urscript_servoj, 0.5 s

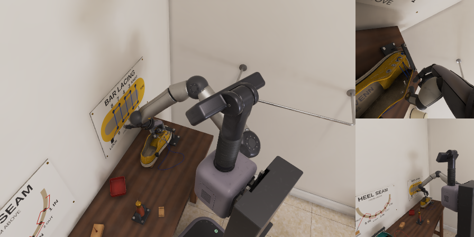R joints 125 3 39 89 120 86 -58, 459 -71 139, -36 -4 -93, 33 -94 -8, 5, tips 15 27 91, 15 52 92, 6 37 62, -8 34 55. Torso joints 745. Base. Camera -161 426 1098, 48 -49 -73, -71 -71 0
servoj([2.1771, 0.0544, 0.6746, 1.5542, 2.0899, 1.5008, -1.0196])
rq_move(239)
set_thumb([0.015, 0.027, 0.091])
set_index([0.015, 0.052, 0.092])
set_middle([0.006, 0.037, 0.062])
set_ring([-0.008, 0.034, 0.055])
set_torso([0.745])
set_base([0.000, 0.000, 0.0000])

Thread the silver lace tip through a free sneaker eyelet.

servoj([2.2654, 0.0268, 0.6142, 1.7425, 1.9762, 1.2953, -0.7119])
set_thumb([0.015, 0.026, 0.091])
set_ring([-0.008, 0.033, 0.055])
set_base([0.000, 0.000, 0.0001])
